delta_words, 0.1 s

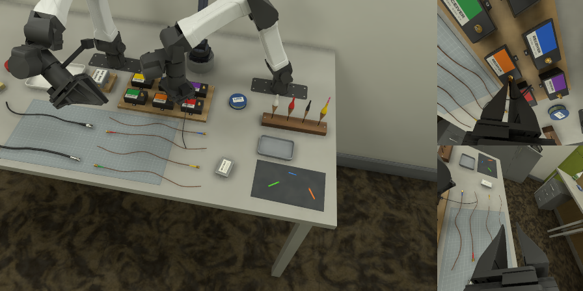R -274 712 638, 69 51 -52, -17 -59 -79, 24. L -121 874 808, 0 100 0, 77 0 63, 8. Camera 928, 3 82 58, 100 -4 0

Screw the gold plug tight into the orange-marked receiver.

R right 0 L right 0 cw 18 close 8
